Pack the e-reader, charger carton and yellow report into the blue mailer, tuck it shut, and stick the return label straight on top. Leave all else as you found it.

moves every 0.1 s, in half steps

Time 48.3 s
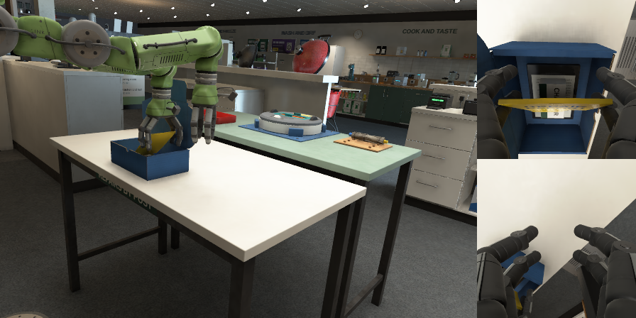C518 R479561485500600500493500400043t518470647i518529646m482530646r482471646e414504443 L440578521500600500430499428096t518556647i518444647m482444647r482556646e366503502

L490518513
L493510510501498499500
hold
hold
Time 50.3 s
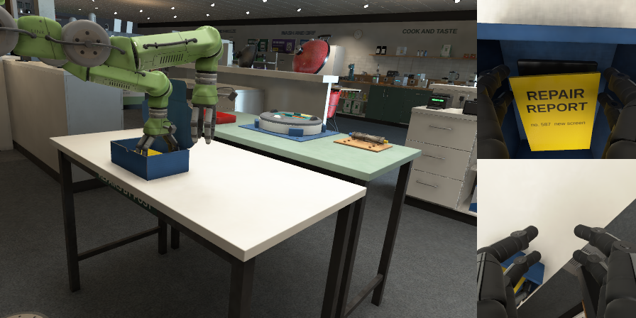C518 R479561485500600500493500400043t518470647i518529646m482530646r482471646e414504443 L437594526500600500431500428116t518566647i518434647m482434646r482566646e366508505

Li500499500r500501500
hold
hold
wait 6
R480468537503530506500t500504500i500496500m500496500r500504500 L494444500
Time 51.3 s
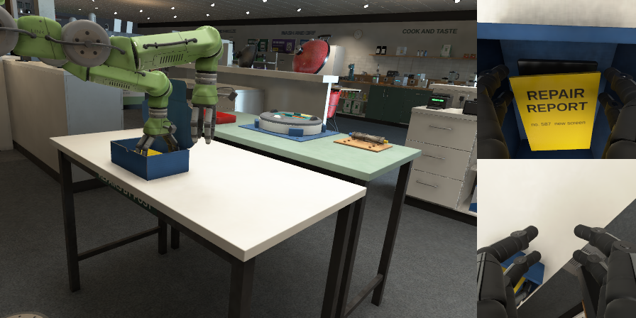C518 R479561485500600500493500400043t518470647i518529646m482530646r482471646e414504443 L437594526500600500431500428116t518566647i518434647m482433647r482567646e366508505

R462438573506560511500t500505500m500495500 L490392501
R454424590507572513500t500505500i500496500r500504500 L477382511
R452428589506570511500t500501500i500499500m500499500r500501500 L457408528
R462438587506558511500t500505499i500493499m500493499r500507499 L432440550e453504515
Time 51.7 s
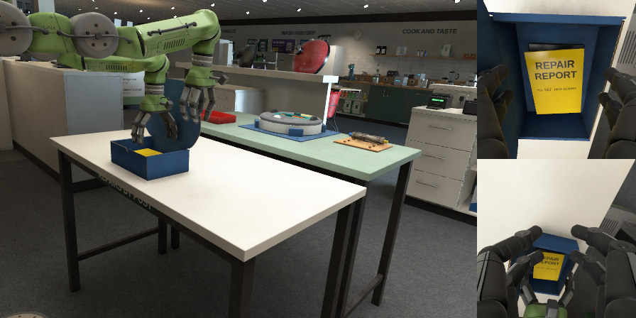C518 R471548502493600505448501415034t518476647i518526646m482525646r482474646e416499450 L433573529501600501431501428116t518566647i518434647m482434647r482566646e358505504

R476452587506546509500t500502500i500499500m500498500r500502500 L410468568499500501500t500497500i500502500m500502500r500497500e439516521
R492474589503526506500t500504499i500495499m500494499r500506499 L397486578t500491500i500508500m500508500r500491500e433520521
R505488585501510501500t500499501i500500501m500501501r500499501e518482536 L393488582t500488500i500511500m500511500r500488500e436520521
R507496552e518478536 L392492584i500511500m500511500r500488500
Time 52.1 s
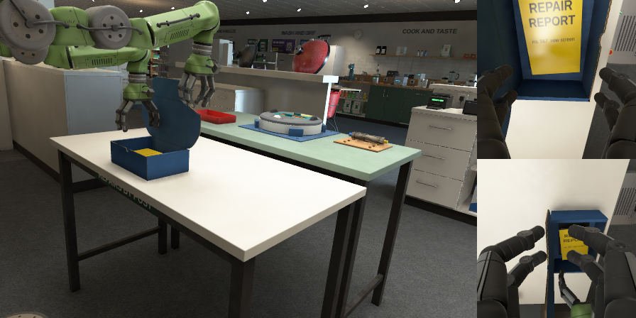C518 R469541521490599509431500428027t518479646i518522646m482521646r482479646e420493461 L413568545501600500431501428101t518558647i518441647m482440647r482559647e344509508

Ri500501501r500498501e510490516 L392490584t500494500i500511500m500511500r500488500
R499496499m500501500 L396486585t500496500i500511500m500511500r500488500
L400484587t500496500i500511500m500511500r500488500
L416476594t500494500i500511500m500511500r500488500
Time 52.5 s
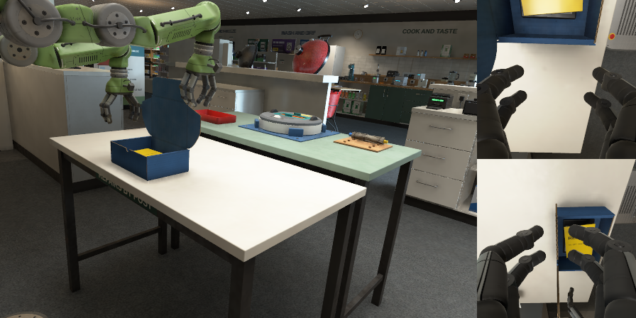C518 R469541523490599509431500428030t518477647i518523647m482523647r482477647e421492463 L392566563501600500431500428081t518551647i518454647m482453647r482545646e333510512

L431468598500500500500t500492500i500512500m500512500r500488500
L464456580496500496500t500491500i500512500m500512500r500488500
L497446551490500490500t500491500i500512500m500512500r500488500
L537430515485500484500t500491500i500512500m500512500r500489500
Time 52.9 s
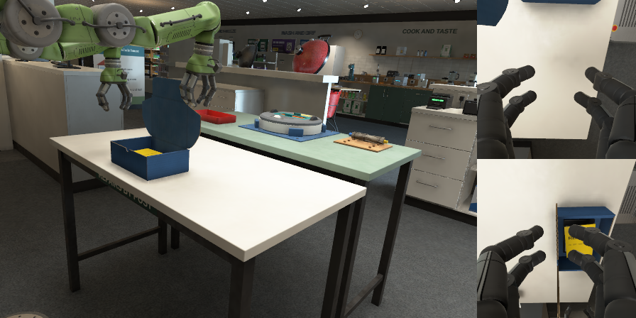C518 R469541523490599509431500428030t518477647i518523647m482523647r482477647e421492463 L383558580505600496430500428058t518541647i518467647m482467647r482531647e333505522

L567420488480500480500t500488500i500505500m500505500r500495500e531448540
R497498494 L584426480480500480500t500488500i500506500m500506500r500496500
L588446484483502483500t500488500i500504500m500504500
L589468500490502490500t500498499i500508498m500508498r500493498
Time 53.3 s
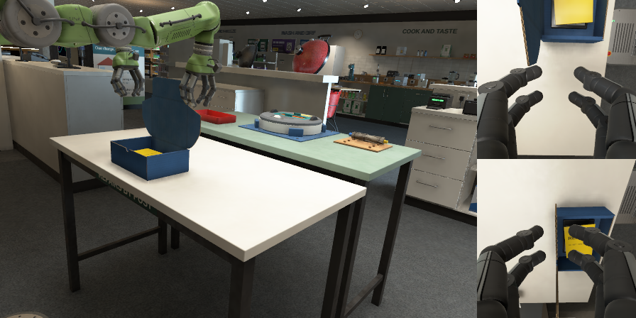C518 R469541523490599510431500428030t518477647i518523647m482523647r482477647e421492463 L400543577518597482430500429035t518527647i518475647m482475647r482524647e340494529

L583486511t500498500i500502500m500502500r500499500
L552496508500498497500t500498500i500502500m500502500r500498500
Lt500493499i500506499m500506499r500495499
Lt500499500i500499500m500499500r500501500
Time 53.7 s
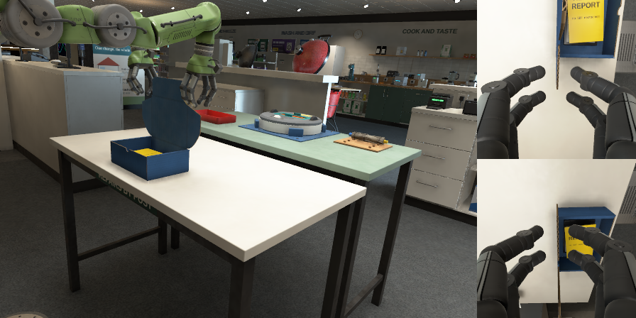C518 R469541523490599509431500428030t518477647i518523647m482523647r482477647e421492463 L412542579519596480430499428028t518523646i518479646m482479646r482521646e347489534

Lt500499500
Lt500501501r500504501
L500498500
hold
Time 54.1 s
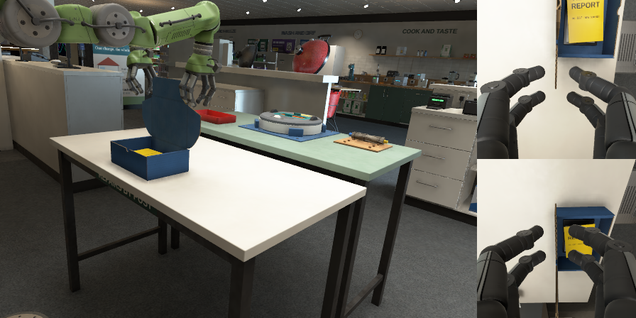C518 R469541523490599510431500428030t518477647i518523647m482523647r482477647e421492463 L412541579520596481430500428029t518523647i518478646m482477646r482523646e347489533

hold
hold
hold
L496498496
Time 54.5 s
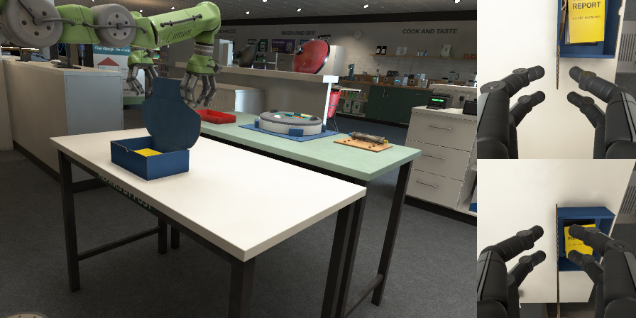C518 R469541523490599509431500428030t518477647i518523647m482523647r482477647e421492463 L412542579520596481430500428029t518523647i518478646m482477646r482523646e347489533

L497498494
R499498496
hold
hold
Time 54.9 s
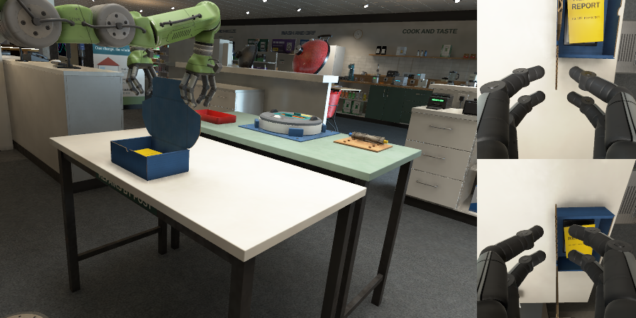C518 R469541523490599509431500428030t518477647i518523647m482523647r482477647e421492463 L412542578520596481430500428029t518523647i518477646m482477646r482523646e347489533

hold
R494518500 L501518493
R494538503 L506538489
R494550503 L507548487
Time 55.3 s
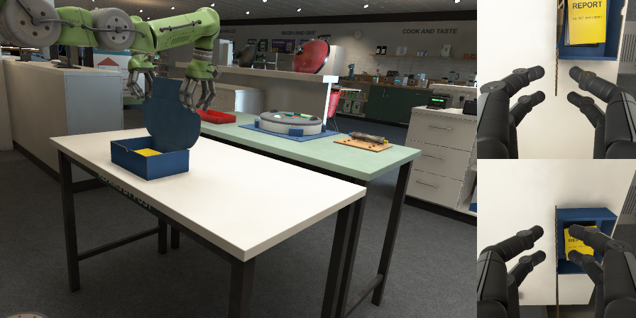C518 R469546523490599509431500428030t518477647i518523647m482523647r482477647e421495463 L413547577520596481430500428029t518523647i518477646m482477646r482523646e348492533

R494546503501502501500 L507542490
R496530501 L503528492
L500508494
hold
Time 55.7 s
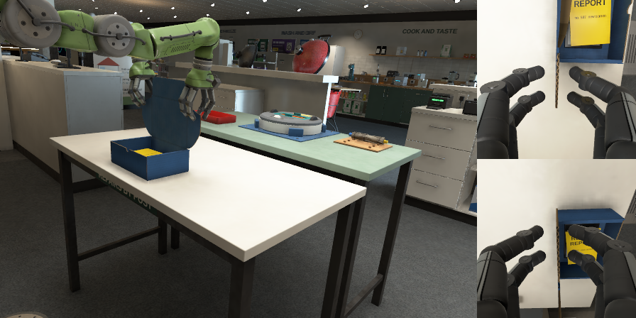C518 R468552524490599510430500428030t518477647i518523647m482523647r482477647e420498463 L414552576520596481430500428029t518523647i518477646m482477646r482523646e348495532

Rt500504500i500497500m500497500r500503500 Lt500496499i500502500m500502500r500498500
Rt500506500i500495500m500495500r500505500 Lt500494499i500504500m500504500r500495500
Rt500506500i500495500r500505500 Lt500494500i500504500m500504500
Rt500506500i500495500m500495500r500505500 Lt500496500i500504500m500504500r500495500
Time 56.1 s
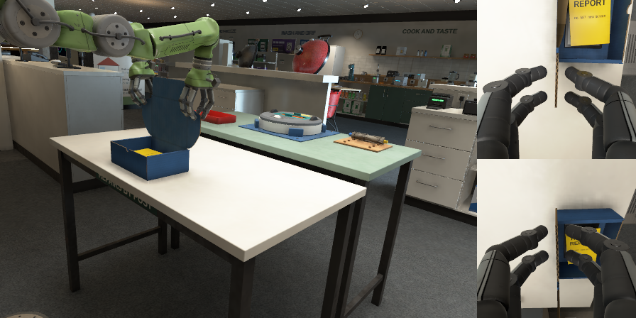C518 R468552524490599510430500428020t518483647i518518647m482519647r482481647e420498463 L414552576520596481430500428020t518517646i518481646m482481646r482519646e348495532

Rt500506500i500495500m500495500r500505500 Lt500496500i500504500m500504500r500495500
R497498497t500506500i500495500m500495500r500505500 Lt500495500i500504500m500504500r500495500
Rt500506500i500495500m500495500r500505500 Li500504500m500504500r500495500
Rt500506500i500495500m500495500r500506500 Lt500496500i500504500m500504500r500495500
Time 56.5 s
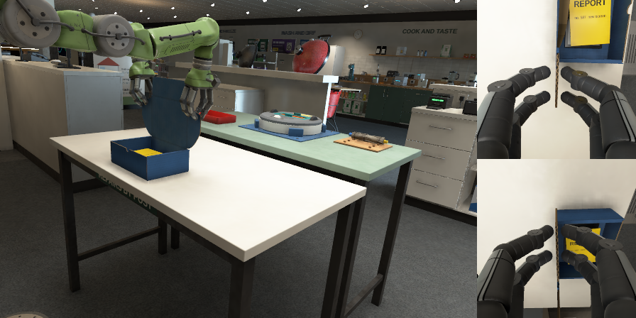C518 R468552524490599510430500428007t518490647i518513647m482513647r482487647e420498463 L414552576520596481430500428010t518512647i518485646m482485646r482513646e348495532

Rt500506500i500494500m500495500r500506500 Lt500495500i500504500m500504500r500495500
Ri500494500m500495500r500506500 Lt500495500i500504500m500504500r500495500
Rt500502500i500494500m500495500r500506500 Lt500495500i500504500m500505500r500495500
Rt500501499i500500499m500494500 Lt500501500i500505500m500505500r500495500
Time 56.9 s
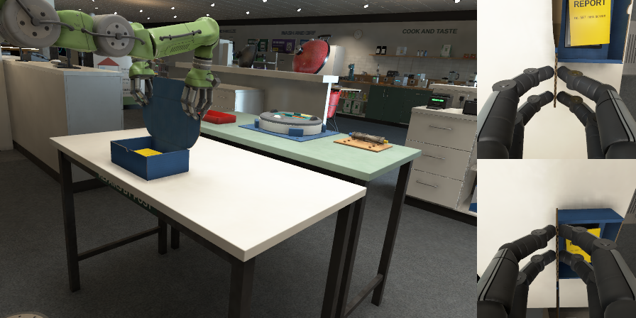C518 R468551524490599510430500428000t518493648i518509648m482509647r482492648e420498463 L414552576520596481430500428001t518507647i518490646m482490647r482508647e348495532

Rt500506497i500493497m500495498r500506497 Li500505500m500505500r500496500
Rt500512494i500486493m500488494r500513493 Lt500498500i500501500m500501500r500499500
Rt500516492i500479489m500481489r500519489 Lt500492497i500507496m500508496r500491495
Ri500479489r500519489 Lt500487494i500514492m500515492r500484491
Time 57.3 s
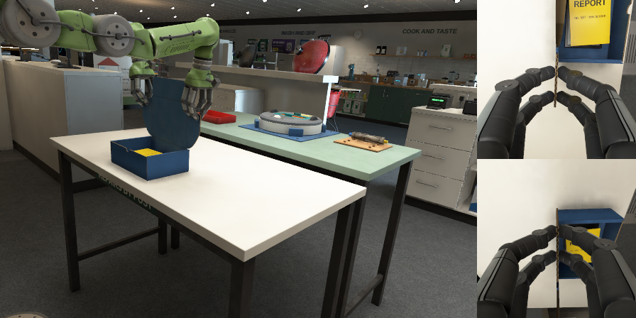C518 R468552524490599510430500428000t518495647i518508647m482508646r482494646e420498463 L414552576520596481430500428000t518507647i518492646m482491647r482506646e348495532

R497498497500502500500 L497500497500498500500t500485493i500519490m500520489r500480489
R493498493501514499500r500518490 L493498493501484499500t500487493r500482490
R487498487501530499500 L489498486503468497500
R482498484503538497500 L485498481503462497500r500482491
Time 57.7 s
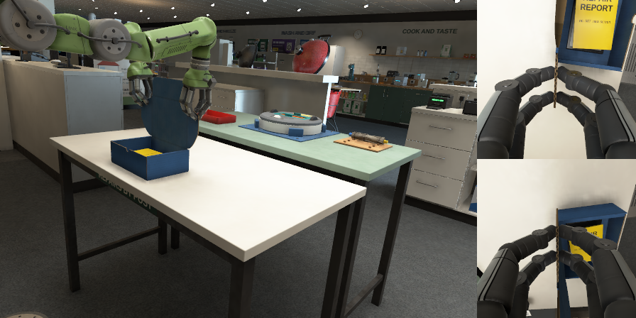C518 R467552523492599512421501439000t518495647i518508646m482508646r482494646e418501461 L413552575524596485442502419000t518506646i518492646m482492646r482505646e345497529

R480498486503538497500 L485498479503460497500
R482498487504538499500e492514491 L487498481503460497500e475528469
R483500489504538499500e480524483 L490498482501460496500m500518491r500483491
R482500490504540499500 L492500480501460496500
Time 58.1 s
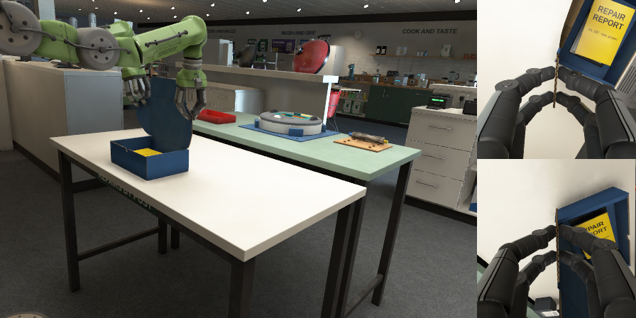C518 R464552520498599516407504463000t518495647i518508646m482508646r482494646e413506456 L411552571529595494468504405000t518506646i518493646m482491646r482505646e339503521

R480500491504540499500 L490502479501460496500
R480500491504538499500 L493500479501460496500
R480500491506538500500 L493500479500460494500
R480500494506538500500 L495500477500460494500
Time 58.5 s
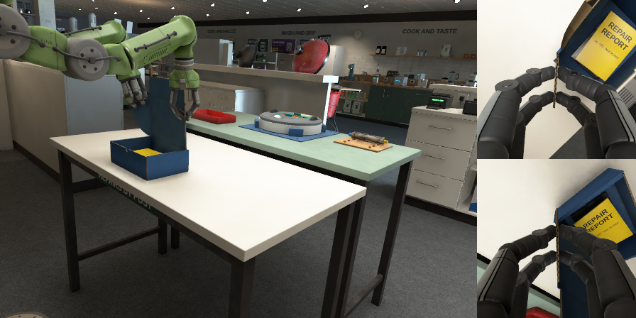C518 R460552519504598519401505491000t518495647i518508646m482508646r482494646e408512453 L409552568533594504497506400000t518506646i518493646m482491646r482505646e334507514

R479500496506538500500 L496500479500460494500
R480502497506538500500 L496502479500462494500
R480502497506538500500 L497502477501462493500
R480502497506538500500 L499502479501462493500t500487493m500520490
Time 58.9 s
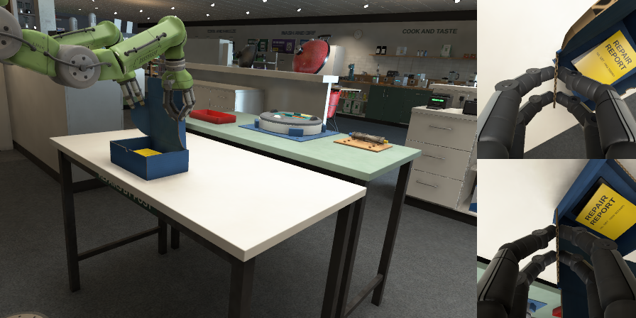C518 R456553519510597521402506519000t518495647i518508646m482508646r482494646e403517450 L409553564534593515525506403000t518506646i518492646m482491646r482505646e329510507

R480502497508538500500 L500502477501462493500
R480502497510538499500 L500502477500462492500
R480502497510538499500 L500504477502460490500
R479504498510538499500i500480490m500481490r500517491 L500504477503462489500
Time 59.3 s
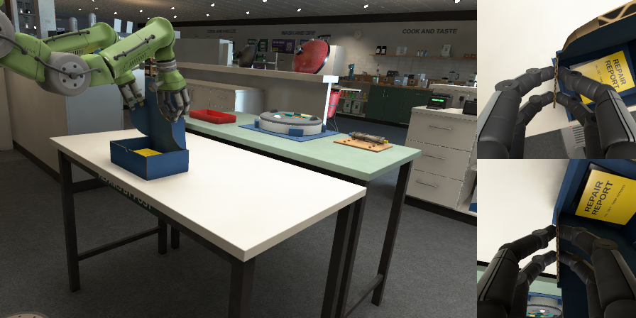C518 R453553518516596523411504546000t518495647i518508646m482508646r482494646e399521447 L409554560534591525552504415000t518506646i518492646m482491646r482505646e326511501

R479504498510538499500 L499506476503462486500
R477506497514536497500 L496510473504464484500
R477508494517534495500 L492514472507466482500
R475512491520532492500 L488522467510472479500
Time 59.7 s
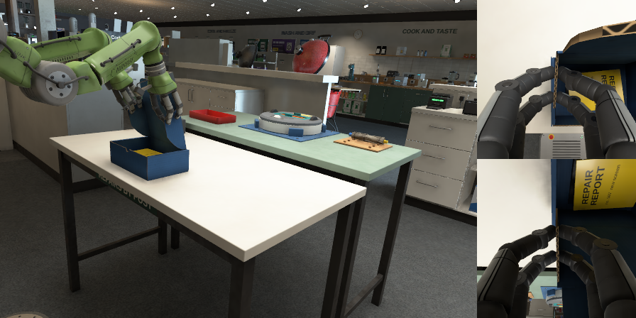C518 R449555518526593528426500567000t518495647i518508646m482508646r482494646e393527443 L408555555536585538573500431000t518506646i518492646m482491646r482505646e320514495

R473516487523528489500 L481530466514478475500m500519491r500484492
R470524481526518483500 L474540464520488472500
R471530476527510479500 L469548466526496472500
R471534473529504475500 L468556470529502475500
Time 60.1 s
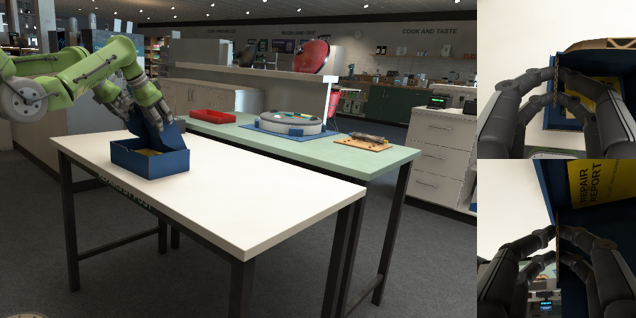C518 R443561514541582540434496575000t518495647i518508647m482507646r482494646e382535429 L404562549549569553577494437000t518506646i518492646m482492646r482505646e305521486

R475536474529500475500 L468560473530506476500
R479538476527496473500 L471566478531508478500
R483540477524496471500 L476564481530508482500t500487494i500517492m500520490
R485542479523496469500 L485548487518506490500
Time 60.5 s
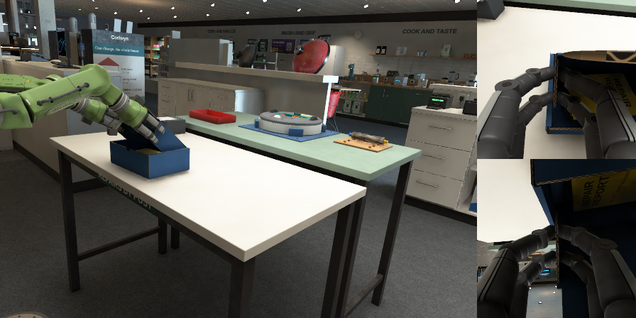C518 R439569509555562555432496573000t518494647i518508647m482508646r482494646e371539409 L399571545561548563573497432000t519505646i518492645m482492646r482505646e290527481

R487542481520494472500 L494528494
R492528489513496482500 L499516499501500501500
R496512496506498494500
R500506500
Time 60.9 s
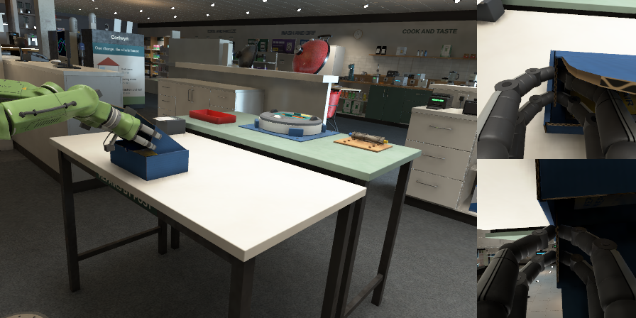C518 R438573508560551562430496571000t518494647i518508646m482507646r482494646e367539400 L399573545562546564573497432000t519505646i518492645m482492646r482505646e289529481

hold
Lt500490495i500513494m500515492r500487493
Lt500497499i500504499m500505498r500496498
Lt500501500i500499500m500499500r500501500
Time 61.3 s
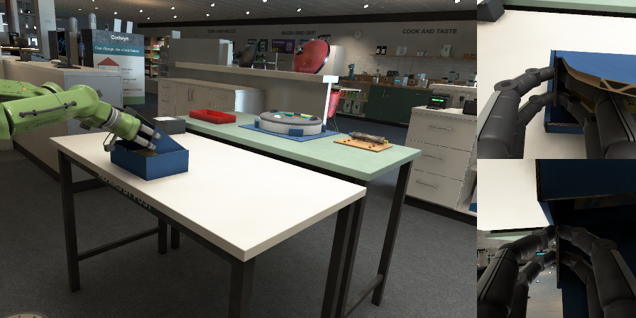C518 R438573507560551562430496571000t518494647i518508646m482507646r482494646e367539400 L399573545562546564573498432000t519506646i518491646m482490647r482506646e289529481

Lt500501500i500499500m500499500
Lt500502500i500499500m500499500r500502500
L501500501t500502500i500498500m500499499r500503500
Lt500506500i500494500m500496499r500508500
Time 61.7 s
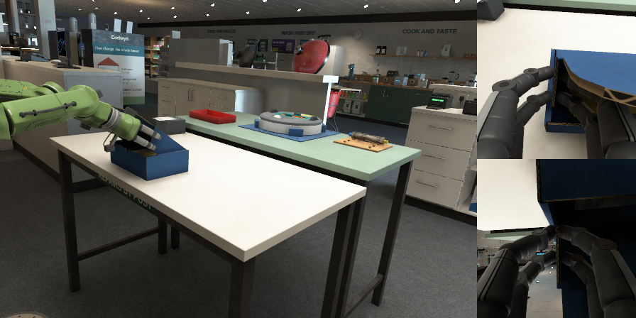C518 R438573508560551562430497571000t518494647i518508646m482507646r482494646e367539400 L399573545561547564573498432003t519509646i518489646m482488647r482508646e289529481

Lt500509500i500491500m500492499r500510500
Li500493500r500509500
Li500497500m500497500
L496496496t500502500
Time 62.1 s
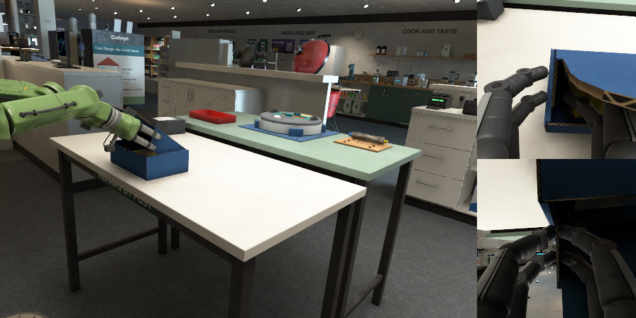C518 R438573508560551561430497571000t518494647i518508646m482507646r482494646e367539400 L399573545561547564573498432019t519517646i518482646m482481646r482517646e289529481

L476480476i500500501
Re501498501 L455464451e438488494
L444456440
L445454441503504503500t500501500i500499500m500499500r500501500
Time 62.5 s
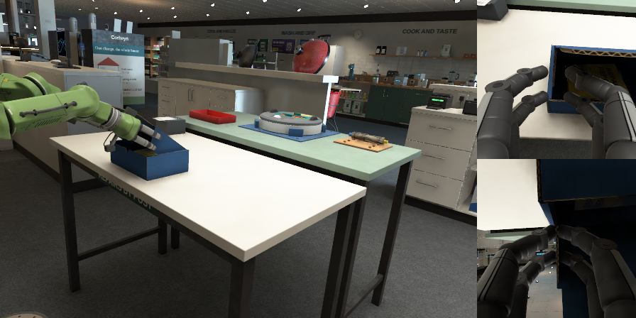C518 R438573508560551562430497571000t518494647i518508646m482507646r482494646e367539400 L389566535561547564573498432020t519518646i518482647m482482646r482518646e278526481

L462454450514512514500
L482452456524520527500t500502501i500498500m500498501r500502501
L498452463531528537500r500502500
L507452468536534543500t500503500i500498500m500497500r500503500
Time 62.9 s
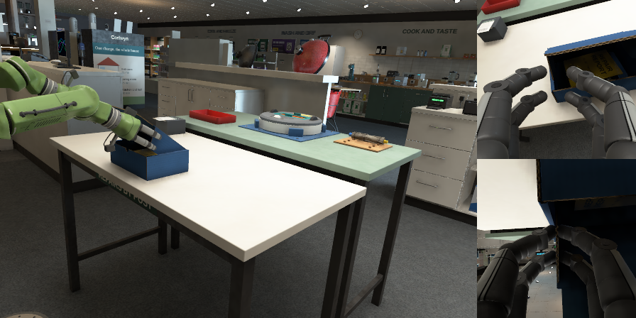C518 R438573508560551561430497571000t518494647i518508646m482507646r482494646e367539400 L386556526562549562558525423023t519520647i518480647m482480647r482520647e271520485

L512452469539536546500t500502500i500498500m500498500
L513454470539536546500t500502500
L517462475539536546500
L526472480539536546500
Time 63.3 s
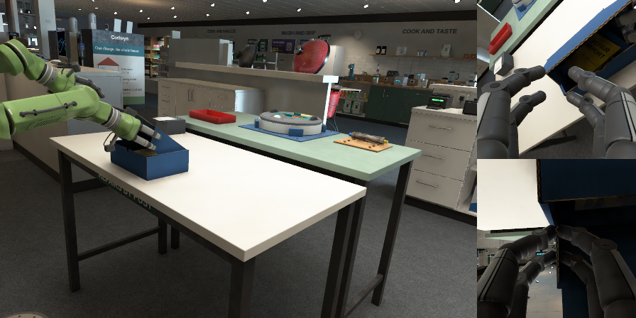C518 R438573508560551561430497571000t518494647i518508646m482507646r482494646e367539400 L389547520561552560522562425027t519522647i518478647m482479647r482522647e274518489

L534482483539538546500
L540486486539538546500
L540490489539536546500
L540492489538534544500
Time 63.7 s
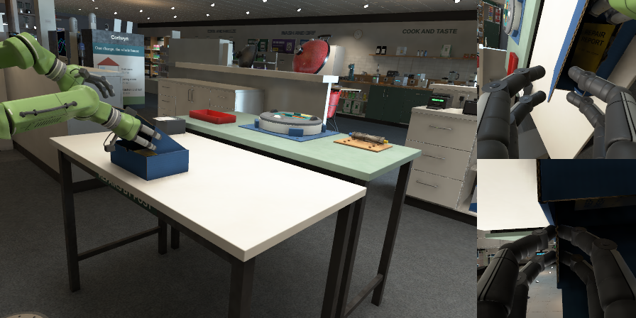C518 R438573508560551561430497571000t518494647i518508646m482507646r482494646e367539400 L397545518559555560480581445027t519522647i518478647m482479647r482522647e283519489

L538502496529528536500
L537512509521520524500
L535524522510512513500
Rt500512494i500485492m500486493r500513494 L529532527t500497500i500503500m500503500r500497500
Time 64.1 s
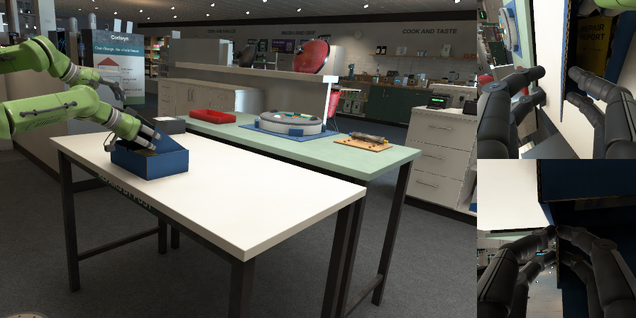C518 R438573508560551561430497571000t518494647i518508646m482507646r482494646e367539400 L405548520558556559461583460027t519522647i518478647m482479647r482522647e292520487

Rt500504498i500495498m500495498r500504498 L517522520t500495500i500505500m500505500r500495500
Rt500499500i500501500m500501500r500499500 Lt500495500i500505500m500505500
Rt500499500i500501500m500501500r500499500 L500500500500500500500t500495500i500506500m500505500r500495500
Rt500499500i500502500m500501500r500498500 Lt500495500i500506500m500505500r500495500
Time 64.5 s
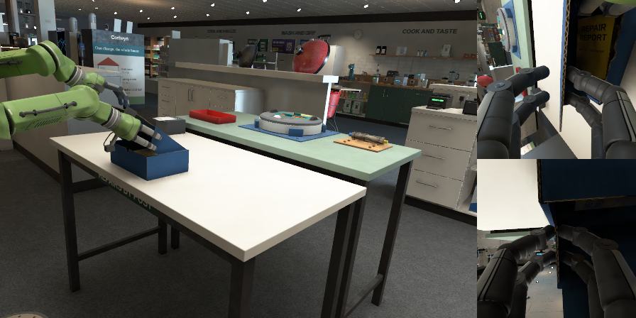C518 R438573508560552561430497571001t518492648i518509647m482509646r482492646e367539400 L407550522558556559461583460015t519516647i518484647m482484647r482517647e294521487

Rt500498500i500502500m500502500r500498500 Lt500499500i500506500m500506500r500495500
Rt500494499i500505500m500506500r500494500 Li500506500m500506500r500495500
Rt500489499i500509500m500510500r500490500 Li500506500m500506500r500495500
Rt500489498i500507500m500507500r500492500 Li500500499m500506500r500495500
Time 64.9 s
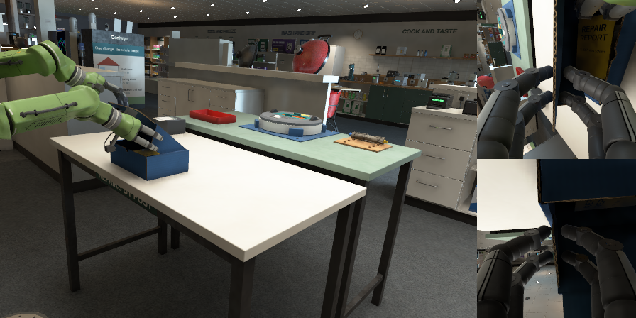C518 R438573508560552561430497571016t518483647i518515647m482516646r482485646e367539400 L407550522558556559461583460009t519516647i518490647m482490647r482511647e294521487

Rt500495499 Lm500501500r500495500
Rt501500500 Lr500495500
Rt500502501 Lt500496498i500505498m500506497r500496498
Lt500491497i500513496m500514494r500490495
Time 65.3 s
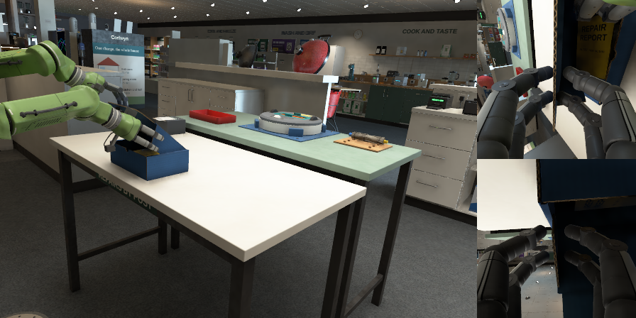C518 R438573508560552561430497571021t519481647i518518647m482518646r482482646e367539400 L407550522558556559461583460007t519514646i518490646m482491647r482507647e294521487

Lt500487495i500520492m500521490r500484491
Lt500489495i500519491m500521489r500482490
Lr500481490
R494494494 Lt500493497m500519490
R473478473
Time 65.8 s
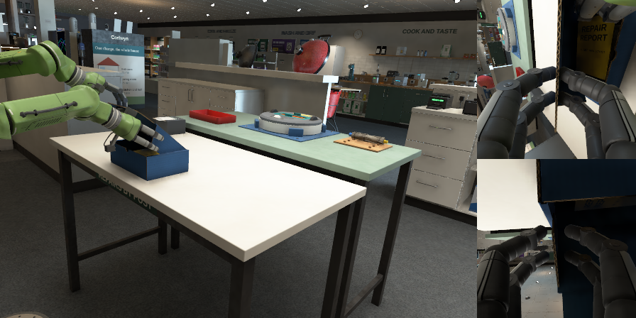C518 R438573507560552561430497571020t518482647i518518647m482518646r482482646e367539400 L407550522558556559461583460000t519508644i518494645m482494646r482508646e294521487

R457460450
R475458435
R512466432499500499500
R549478441490498504500
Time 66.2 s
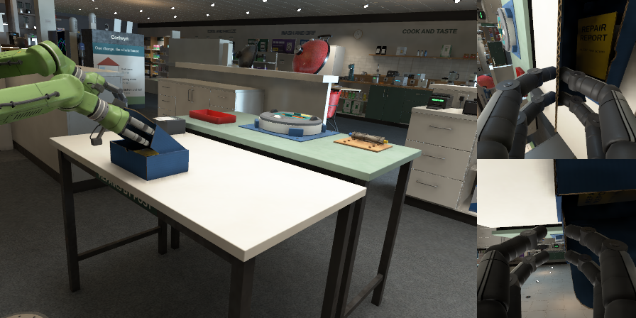C518 R434565495560552561430497571020t518482647i518518647m482518646r482482646e360534389 L407550522558556559461583460000t519508644i518494645m482494646r482508646e294521487

R573482457480494508500 L496502499501500499500
R584482485463486514500 L492516494510500490500
R583480511449478516500t500498500i500502500m500502501r500497501 L483534489519500485500
R573482526445466509500t500493500i500508500m500508501r500492501 L479544484523500480500
